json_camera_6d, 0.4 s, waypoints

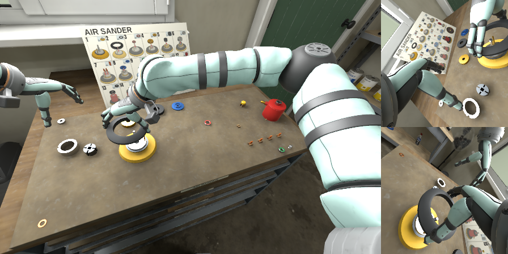R -182 5 455, -11 66 74, -99 -13 -3, 81, tips 13 -20 98, 18 98 99, 3 98 100. L -337 -42 424, -8 67 74, -33 68 -65, 81, tips 13 10 103, 18 -89 104, 3 -90 105. Base. Head -21 36. Camera 478, 8 -67 -74
{"right": {"position": [-0.182, 0.005, 0.455], "rotation": [-0.077, 0.741, -0.667, -0.991, -0.133, -0.033], "gripper": 0.081, "thumb": [0.013, -0.020, 0.098], "index": [0.018, 0.098, 0.099], "middle": [0.003, 0.098, 0.100]}, "left": {"position": [-0.337, -0.042, 0.424], "rotation": [0.941, 0.294, -0.164, -0.327, 0.683, -0.653], "gripper": 0.081, "thumb": [0.013, 0.010, 0.103], "index": [0.018, -0.089, 0.104], "middle": [0.003, -0.090, 0.105]}, "base": [0.000, 0.000, 0.000], "head": [-0.369, 0.621]}

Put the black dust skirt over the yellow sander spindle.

{"right": {"position": [-0.172, 0.017, 0.483], "rotation": [-0.077, 0.741, -0.667, -0.991, -0.131, -0.032], "gripper": 0.081, "thumb": [0.013, -0.015, 0.100], "index": [0.017, 0.093, 0.101], "middle": [0.003, 0.097, 0.100]}, "left": {"position": [-0.337, -0.043, 0.424], "rotation": [0.942, 0.294, -0.165, -0.327, 0.683, -0.653], "gripper": 0.081, "thumb": [0.013, 0.010, 0.103], "index": [0.018, -0.089, 0.104], "middle": [0.003, -0.090, 0.105]}, "base": [0.000, 0.000, 0.000], "head": [-0.368, 0.621]}
